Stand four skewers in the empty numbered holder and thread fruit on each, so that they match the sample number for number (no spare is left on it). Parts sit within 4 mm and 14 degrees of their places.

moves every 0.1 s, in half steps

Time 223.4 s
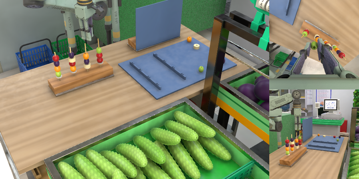C537 R444670579501600500454500411021e378645626

R452498489e482484534
R478500494e494482523
hold
hold
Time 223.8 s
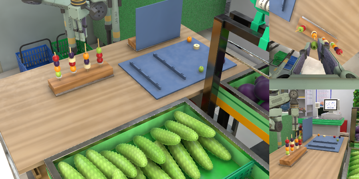C537 R439670578500600500453500412021e375643632

R500500500
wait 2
R506502496
R510504492
R510506492
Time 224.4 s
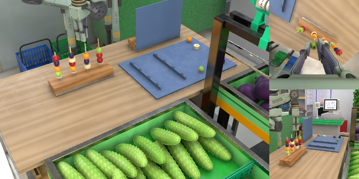C537 R440670577500600500453500412021e376643630

R506512496
R504522500
R502534501
R496558505
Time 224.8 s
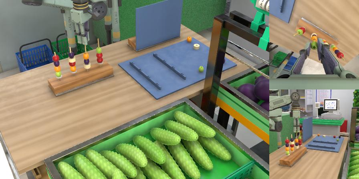C537 R441675577500600500453500411021e375644630

R490574507
R493558506
R497528503500500500516
hold
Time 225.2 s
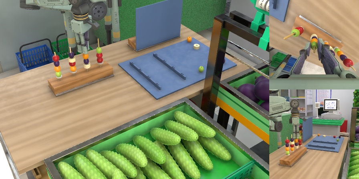C537 R440686578500600500453500412022e372650631

R500500500
hold
hold
hold
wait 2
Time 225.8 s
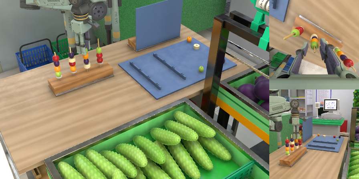C537 R440686578500600500453500412037e372650631

R500472500
R502442501
R517420506
R537422510500500500504
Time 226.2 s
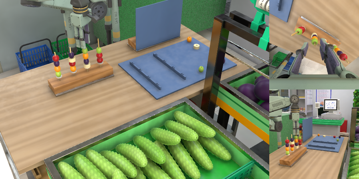C537 R441676578500600500453500412037e375645631

R577458520499498497500
R610500529
R630528533498496495500
R632536534497496492500e555506442
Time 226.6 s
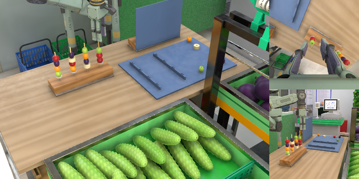C537 R462673583502600499455500411041e385639623

R635538538498494490500e562520432
R633538537498494490500e569518435
R635538536496494489500e581530429
R637538537496496489500e589526435
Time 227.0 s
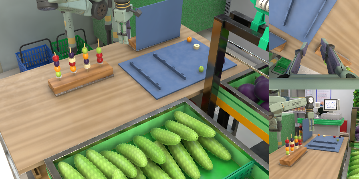C537 R490680591508600497459501409041e400643609

R635540536497496488500e599536438
R633538537496494489500e602536446
R637540537496494489500
R635538536496494489500
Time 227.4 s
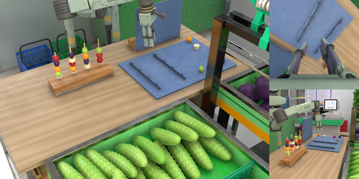C537 R519688598514599495462501408041e422648598

R635536536496494489500
R637538537496494489500
R637538537494496489500
R634538535495496487500
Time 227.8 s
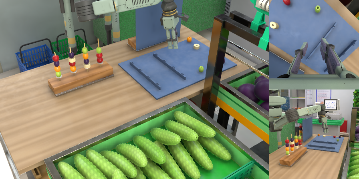C537 R548696606520598493466501406041e447649595

R634536535496494489500
R635538536496494489500
R637538537
R632538534496498494500
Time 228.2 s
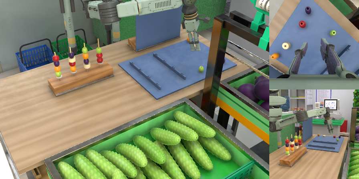C537 R576704613526596492469501405041e472653599

R612532529
R582524522
R550514512
R524508505
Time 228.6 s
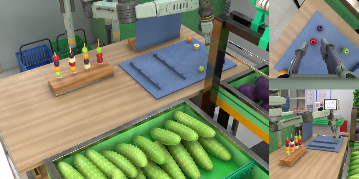C537 R594709618527596492470500405041e489657607

R507504499
hold
hold
hold
hold
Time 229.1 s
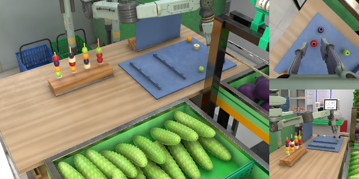C537 R595709618527596491470500405041e490657607

R499518502
R499538502
R499546502
R500538500
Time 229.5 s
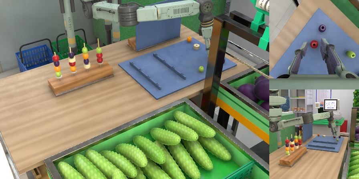C537 R595716618527596491470500405041e490660606

R500528500
R500518500501500498483
R500512500
R500508500
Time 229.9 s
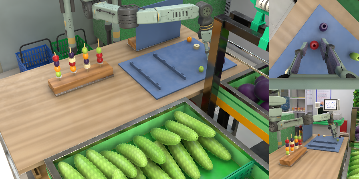C537 R595720618528596491470500405041e489662605

hold
hold
hold
hold
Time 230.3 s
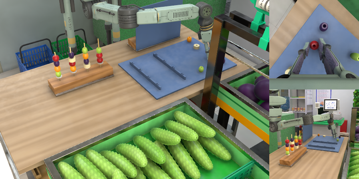C537 R595720618528596491470500405027e489662605

hold
R500500500500500500496
hold
hold
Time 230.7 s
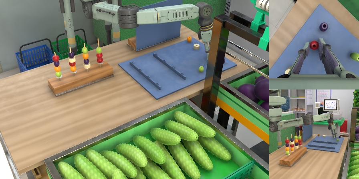C537 R595720618528596491470500405027e489662605

R500472500
R495442497
R470412493
R440402488e448456483
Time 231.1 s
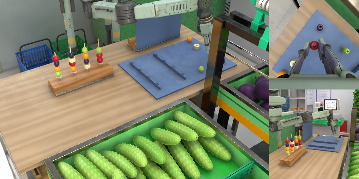C537 R591707617528595491470500405027e487657605

R406416479
R382446474
R368460472501500503500e381496456
R365464473e383512462
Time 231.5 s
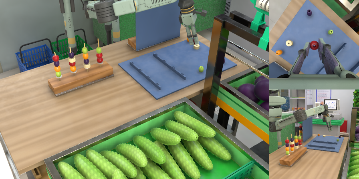C537 R566694613529595491470500405026e465651598

R366464471e381508472
R366464471e378502483
R368466472e375502493
R364466470
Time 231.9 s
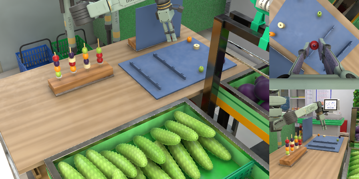C537 R541688607529595491470500405026e438652594

R362464470
R365466473
R365468473e375508533
R361470471
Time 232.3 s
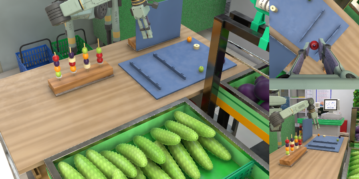C537 R509679601529595491470500405026e411654599

R366470471
R364472470
R362474470e390510571
R361476471e389490592
